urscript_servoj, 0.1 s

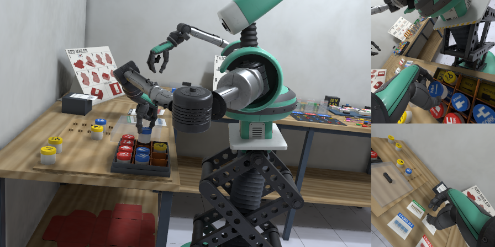R joints 83 101 -57 125 101 -65 2, 417 -341 1044, 1 0 -100, 91 41 1, 16, tips 15 31 124, 24 62 125, 6 62 125, -10 40 66, -22 39 59. L joints 76 63 -70 118 115 -79 -68, 365 139 916, 1 -1 -100, 47 88 -1, 25, tips 15 -19 124, 15 -73 126, 6 -45 63, -10 -42 56, -22 -41 51. Torso joints 221. Camera 169 1317 1298, 5 -96 -28, -99 -9 13
servoj([1.4528, 1.7681, -0.9992, 2.1855, 1.7683, -1.1312, 0.0321]) # right
rq_move(212) # right
set_thumb([0.015, 0.031, 0.124]) # right
set_index([0.024, 0.062, 0.125]) # right
set_middle([0.006, 0.062, 0.125]) # right
set_ring([-0.010, 0.040, 0.066]) # right
set_little([-0.022, 0.039, 0.059]) # right
servoj([1.3346, 1.0976, -1.2147, 2.0541, 2.0117, -1.3773, -1.1803]) # left
rq_move(187) # left
set_thumb([0.015, -0.019, 0.124]) # left
set_index([0.015, -0.073, 0.126]) # left
set_middle([0.006, -0.045, 0.063]) # left
set_ring([-0.010, -0.042, 0.056]) # left
set_little([-0.022, -0.041, 0.051]) # left
set_torso([0.221])

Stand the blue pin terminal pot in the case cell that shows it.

set_thumb([0.015, 0.032, 0.124]) # right
set_middle([0.006, 0.061, 0.125]) # right
set_little([-0.021, 0.039, 0.059]) # right
servoj([1.3077, 1.0919, -1.2279, 2.0485, 1.9860, -1.3552, -1.1956]) # left
rq_move(228) # left
set_thumb([0.016, -0.031, 0.122]) # left
set_index([0.016, -0.060, 0.124]) # left
set_ring([-0.011, -0.043, 0.056]) # left
set_little([-0.021, -0.041, 0.052]) # left
